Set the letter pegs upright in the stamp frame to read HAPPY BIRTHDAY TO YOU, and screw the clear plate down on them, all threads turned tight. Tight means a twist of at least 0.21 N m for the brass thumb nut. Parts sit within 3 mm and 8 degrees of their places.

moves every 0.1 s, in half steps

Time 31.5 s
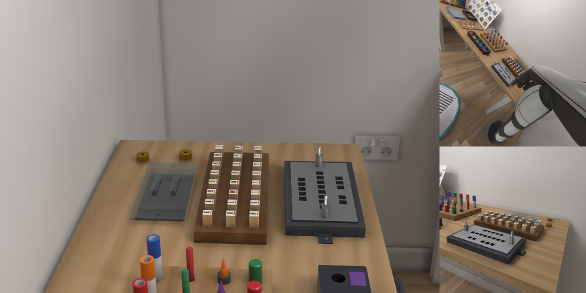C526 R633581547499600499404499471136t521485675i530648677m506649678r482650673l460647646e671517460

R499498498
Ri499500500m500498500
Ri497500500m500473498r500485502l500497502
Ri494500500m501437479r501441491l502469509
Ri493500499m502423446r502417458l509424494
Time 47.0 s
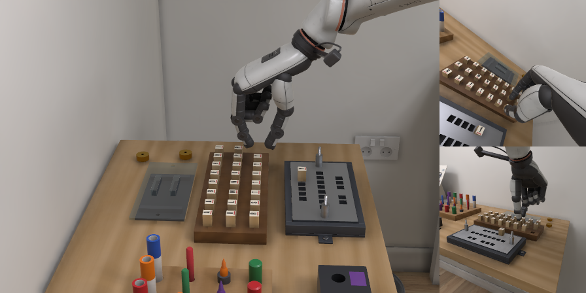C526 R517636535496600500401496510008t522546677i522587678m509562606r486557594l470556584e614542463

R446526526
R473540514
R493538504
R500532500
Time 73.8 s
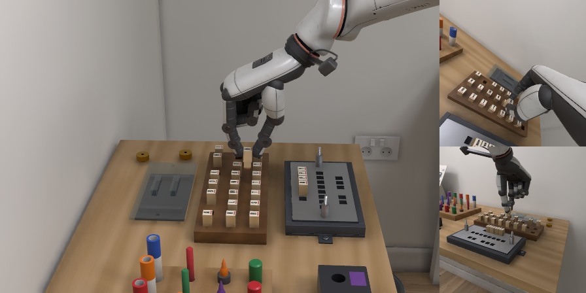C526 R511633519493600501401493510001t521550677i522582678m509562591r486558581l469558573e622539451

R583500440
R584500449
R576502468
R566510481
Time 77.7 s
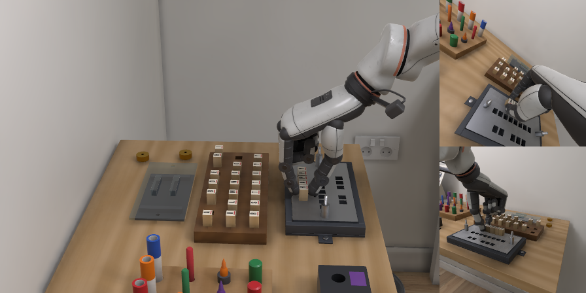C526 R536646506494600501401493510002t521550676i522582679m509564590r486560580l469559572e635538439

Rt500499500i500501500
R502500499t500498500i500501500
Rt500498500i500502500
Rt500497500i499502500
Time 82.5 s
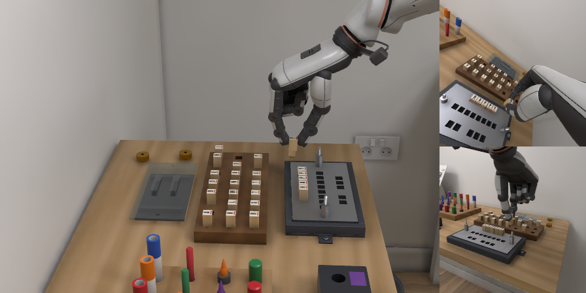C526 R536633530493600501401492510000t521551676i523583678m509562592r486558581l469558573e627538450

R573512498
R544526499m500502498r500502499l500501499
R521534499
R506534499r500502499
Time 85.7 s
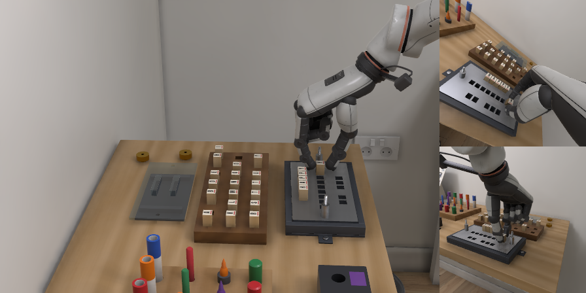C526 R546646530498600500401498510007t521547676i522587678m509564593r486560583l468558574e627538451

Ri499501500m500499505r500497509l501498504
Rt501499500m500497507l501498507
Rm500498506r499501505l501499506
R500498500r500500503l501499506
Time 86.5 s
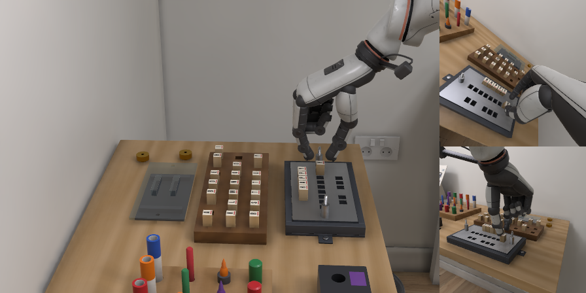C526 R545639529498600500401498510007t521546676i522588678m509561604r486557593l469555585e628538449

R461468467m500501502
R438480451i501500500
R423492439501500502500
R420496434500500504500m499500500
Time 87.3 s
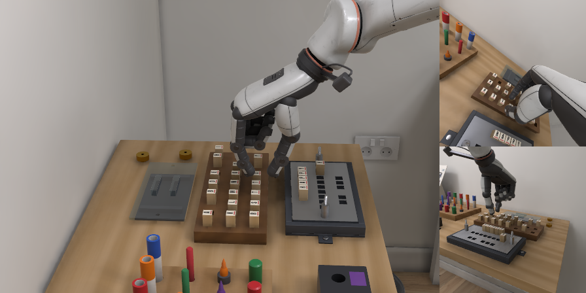C526 R514636504497600500401497510008t521546676i523587678m508562606r486557593l469555585e627538446

R418500435
R418500435499498505500
R425506438499498505500
R437516447500500504500
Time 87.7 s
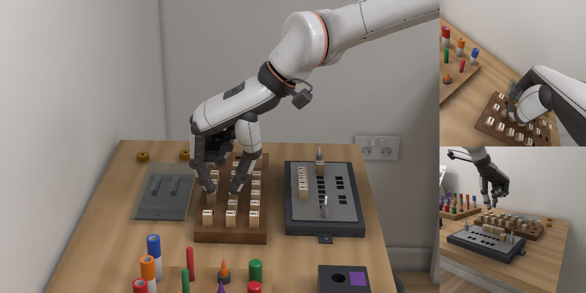C526 R499636492496600500401496509008t521546676i523587678m508562606r486557593l469555585e621539448

R457530463
R480542482
R495538496
R502530499
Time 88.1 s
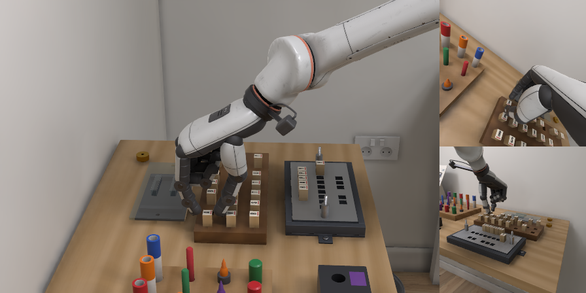C526 R493645487495600500401495510008t521546676i523587678m508562606r486557593l469555585e615540450

R503516501
hold
Rt500499501
R502500499m499500500
Rt500498501
hold
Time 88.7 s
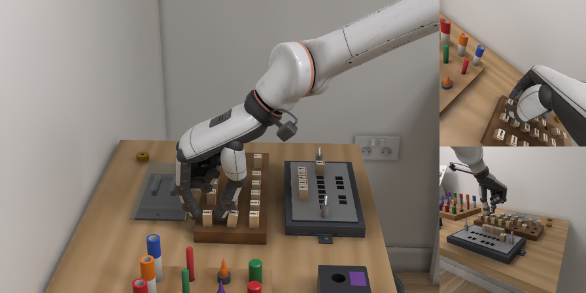C526 R493646487494600500401494510007t521546677i523587678m508562606r486557593l469555585e615540450

Ri501500500m499500500
hold
Rt500505500i501496500
hold
Rt500505500i501496500
Rt500501499i500499499
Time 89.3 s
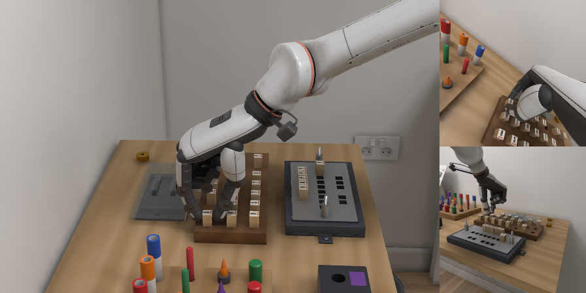C526 R493646487494600500401494510002t521550677i525585678m507562606r486557593l469555585e615540450

Rt501505498i500495498m501500498r500500499l501500499
Rt501510497i500490497m501499495r500500496l501501496
R500492500t501512497i500489497m501500495
R500476500m501500495r500500496l501501496
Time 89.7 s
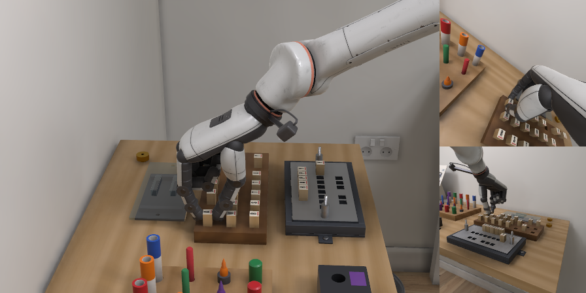C526 R493646487494600500401494510000t521551676i524583678m508561602r486557590l470556581e615540450

R503460501t502512496m501500495r500500496l501501496
R505444501r500501496
R516444511i500489496m501500496r500501496l500501497
R536458525t501511497m501500496r500501496l500501497
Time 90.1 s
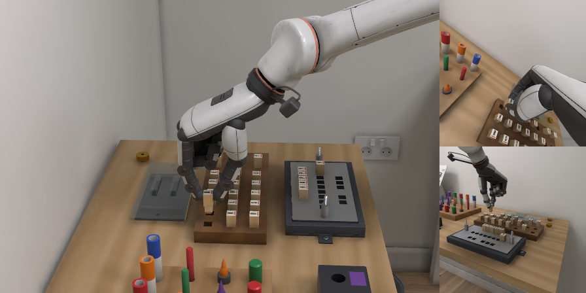C526 R494636488494600501401494510000t521551676i523583678m509562596r486558585l470557577e619539448

R557478540
R574492553m500500496r500501496l500501497
R583498560
R587500562m500501497r499502498l500501498
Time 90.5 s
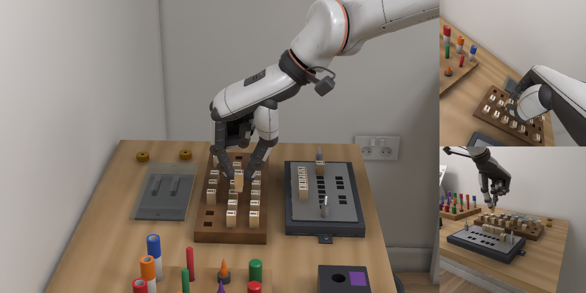C526 R509633498493600500401493510000t521550676i522583677m510562592r486559581l469559573e627538445

R587500562
R589502563m500502498r499502499
R589500563
R588502561
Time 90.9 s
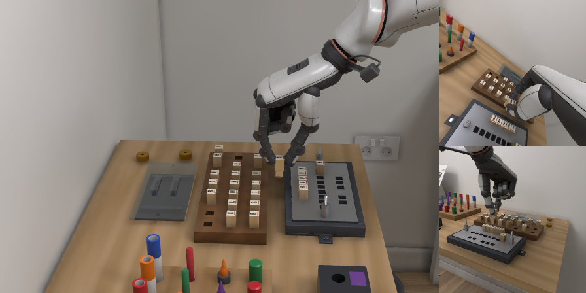C526 R528633512492600500401492509002t521551676i522583677m510564589r485561580l469559573e632538442

R584502561
R579504557
R565512545
R540526527
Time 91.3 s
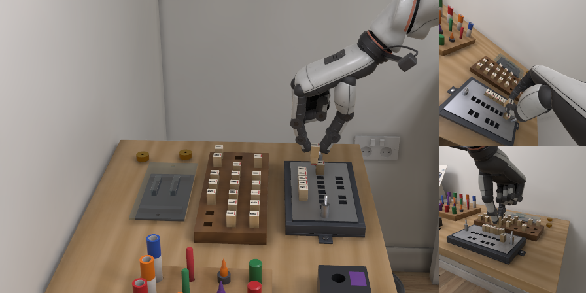C526 R544633524492600500401492509002t521551676i522583677m510564589r485561580l469559573e632538442

R517534513
R505532504
R502522499
R501510497
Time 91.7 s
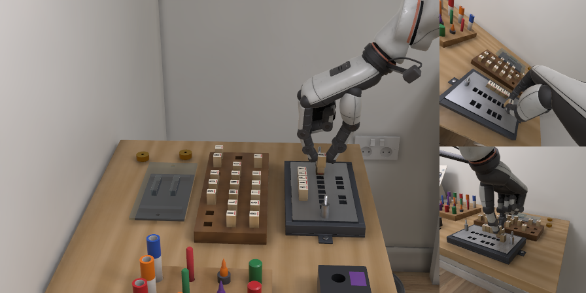C526 R546640526493600500401493509002t521551676i522583677m510564589r485561580l469559573e631538445

hold
hold
R500500500t500512497
R499504498499502498500
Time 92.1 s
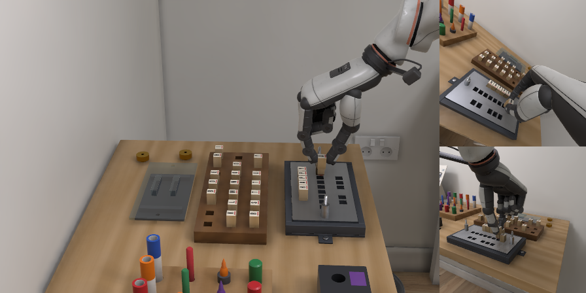C526 R546640525494600500401494509002t520551676i522583677m510564589r485561580l469559573e631538445

R497508499498502497500
R499510498498500497500
R500508500
R500508500
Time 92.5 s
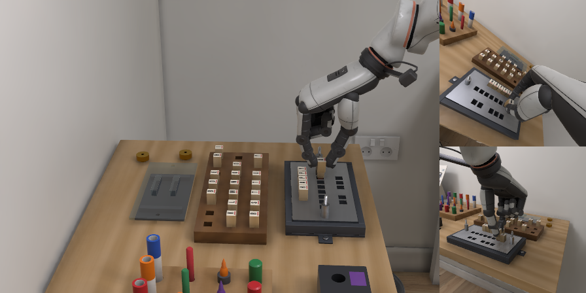C526 R546642525496600499401496510002t519551677i522583677m510564589r485561580l469559573e630538446

R500510500
R501510497
R501510497
R500510500
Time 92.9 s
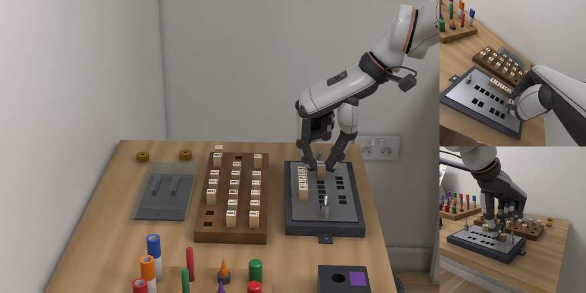C526 R546644525496600499401496510002t519551677i522583677m510564589r485561580l469559573e629538447

R500510500
hold
hold
hold
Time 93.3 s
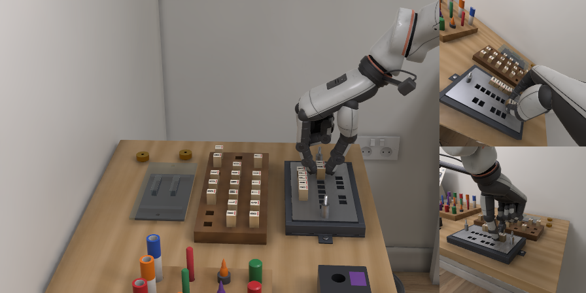C526 R546646525496600499401496510001t519551677i522583677m510564589r485561580l469559573e629538448

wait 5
Rt501508498i501493498
Rt500502500i500498500
Rt500499500i500501500
Rt500499500i500501500
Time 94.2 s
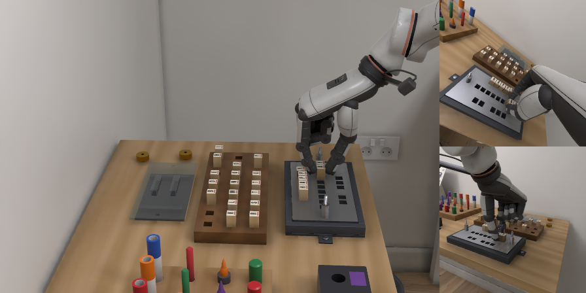C526 R546646525496600499401496510003t519550677i522584678m510564589r485561580l469559573e629538448

Rt500498500i500502500
Rt500498500i499503500
hold
hold
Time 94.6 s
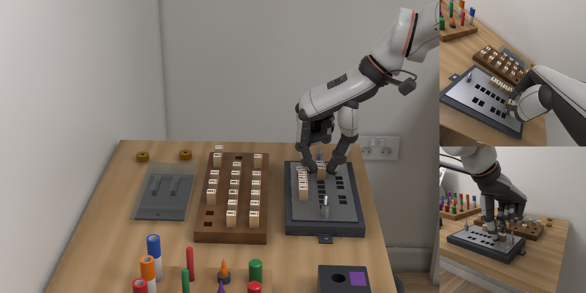C526 R546646525496600499401496510006t519547677i522584677m510564589r485561580l469559573e629538448

Ri499504500
hold
Rr501500500l499500500
Ri499505501
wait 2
R500486500r499500500l501500500
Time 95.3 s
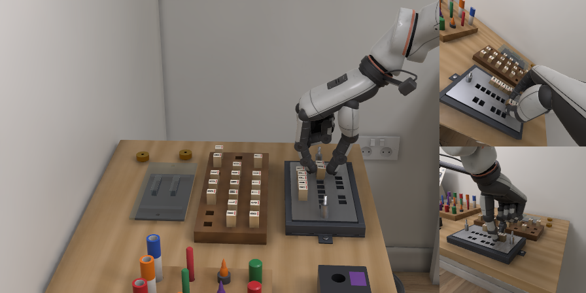C526 R546646525496600499401496510006t519547677i522585677m510564589r486561580l468559572e629538448

R497472499i499505502
R491460496
R480458494t501498500i500498500m500500503r500499502l501499503
R456466489m499501506r500498506l501499504
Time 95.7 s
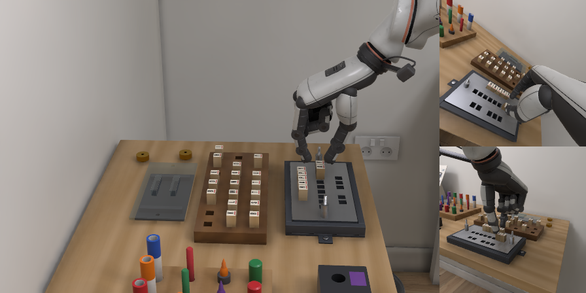C526 R544638525496600499401496510009t519547677i521590679m510564590r486560580l468559573e630538445

R429480482t502499500m499499506r500499504l501497507
R410492479501500502500m499498510r500498508l501499503
R405498478m500498508r500498507l501497505
R405500478m500501505r500499507l501498504
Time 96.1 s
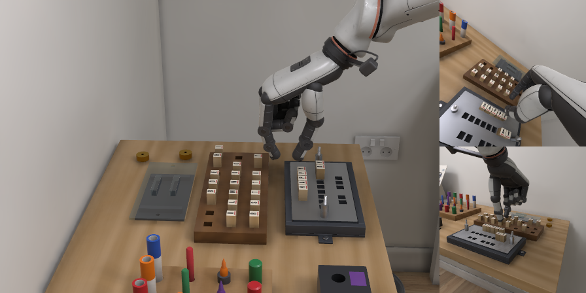C526 R526636521496600499401496510008t521545677i522588678m509562601r486557589l469556579e626538450

R402500477502500503500m500500503r500500503l501498504
R402500477m500500503r500500502l501500502
R404502476l501501502
R415510479m499500502
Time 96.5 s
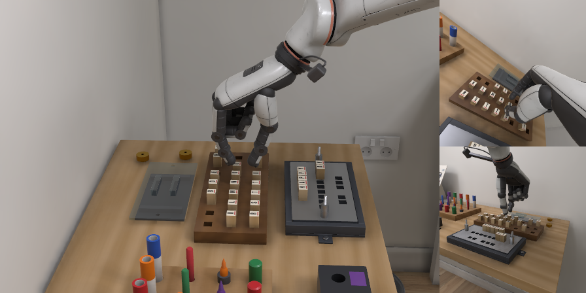C526 R508636517496600500401496510008t521545677i522587678m509562604r486557593l470555583e616540456

R431518483503500505500i501500500
R458532488
R482540494500500504500
R497536499
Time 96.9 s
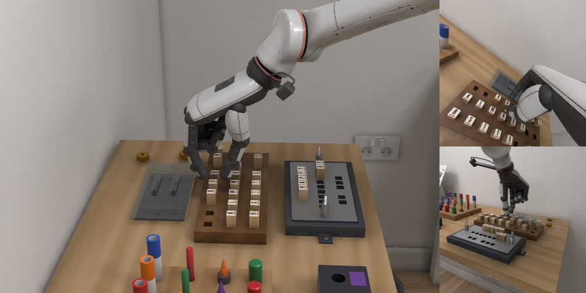C526 R495643514495600500401495510008t521546677i523587678m508562605r486557594l470556584e609542459

R501526502
R502512499
R502504499
hold
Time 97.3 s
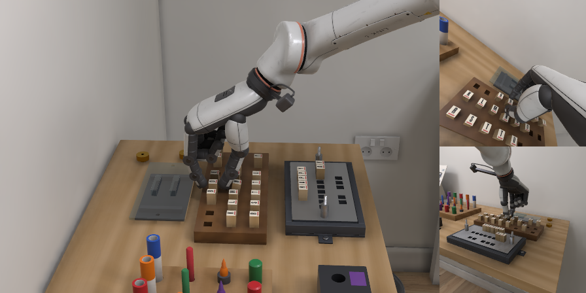C526 R495646514494600500401494510007t521546677i523587678m508562605r486557594l470556584e608543460

hold
Rt500499500
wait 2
Rt500504500i500496500
hold
Rt500505500i500496500
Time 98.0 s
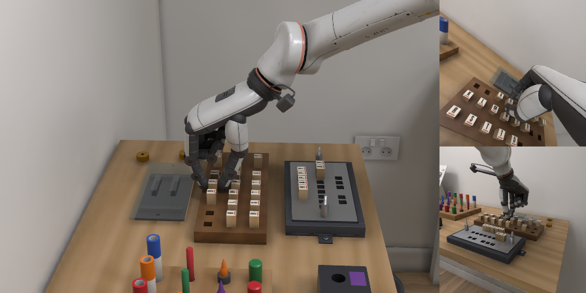C526 R495646514494600500401494510003t521549677i523585678m508562605r486557594l470556584e608543460

R502498499t500501500i500499500
Rt500504498i500495498m500500499r500500499l500500499
Rt501509497i501491497m500500495r500500496l500500496
Rt501512496i501488496m501500495l501500496
